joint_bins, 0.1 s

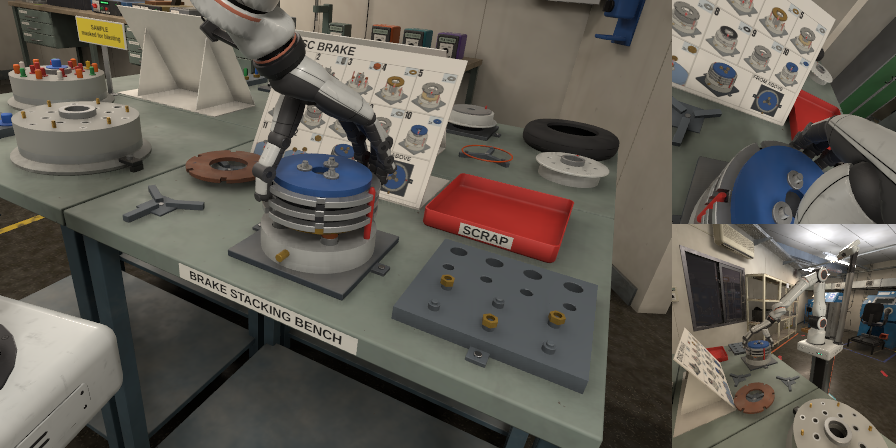R joints 18 1 132 -52 19 57, 536 -184 994, 0 -1 -100, 79 -61 1, 136, tips 24 -25 170, 31 163 169, 5 160 171, -18 158 167, -40 154 141. Torso joints 563. Base. Camera -93 -377 1264, 86 22 -46, 28 -96 7

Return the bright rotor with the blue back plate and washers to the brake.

128 128 128 128 128 128 255 128 128 128 128 128 128 128 128 128 128 128 128 128 128 128 128 128 128 128
